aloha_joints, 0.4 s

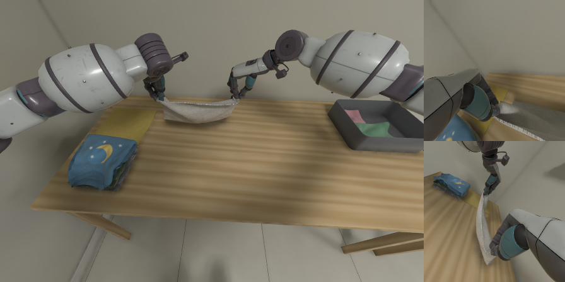R joints 109 47 -82 94 100 -49 -28, 804 -109 1016, 14 10 -99, 37 92 15, 0, tips 16 49 153, 26 59 153, 5 68 155. L joints 102 44 -73 107 38 -103 98, 801 223 1013, 14 0 -99, -71 -70 -10, 0, tips 22 -46 153, 25 -66 155, 6 -61 155. Torso joints 442. Base. Head 0 49. Camera 213 0 1394, 66 0 -75, 0 -100 0
[1.776, 0.770, -1.280, 1.868, 0.657, -1.789, 1.714, 0.00, 0.022, -0.046, 0.153, 0.025, -0.066, 0.155, 0.006, -0.061, 0.155, 1.904, 0.829, -1.429, 1.644, 1.745, -0.857, -0.493, 0.00, 0.016, 0.049, 0.153, 0.026, 0.059, 0.153, 0.005, 0.068, 0.155, 0.442, 0.000, 0.000, 0.000, -0.001, 0.851]

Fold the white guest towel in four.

[1.804, 0.794, -1.258, 1.968, 0.652, -1.786, 1.678, 0.00, 0.025, -0.076, 0.141, 0.029, -0.046, 0.146, 0.007, -0.052, 0.149, 1.940, 0.907, -1.405, 1.740, 1.704, -0.867, -0.414, 0.00, 0.025, 0.079, 0.141, 0.029, 0.044, 0.147, 0.007, 0.056, 0.150, 0.442, 0.000, 0.000, 0.000, -0.002, 0.851]
